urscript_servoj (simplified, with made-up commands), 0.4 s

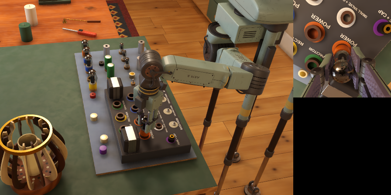R joints -87 107 77 91 72 102 137, 630 324 120, 1 0 -100, -57 82 0, 30. Torso joints 550. Base. Camera 881 1125 952, -22 -73 -65, -97 24 6
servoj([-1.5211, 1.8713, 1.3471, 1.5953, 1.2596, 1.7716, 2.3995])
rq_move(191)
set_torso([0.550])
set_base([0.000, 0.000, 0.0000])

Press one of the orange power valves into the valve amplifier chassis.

servoj([-1.5195, 1.8727, 1.3460, 1.5917, 1.2586, 1.7739, 2.4006])
rq_move(165)
set_base([0.000, 0.000, 0.0001])
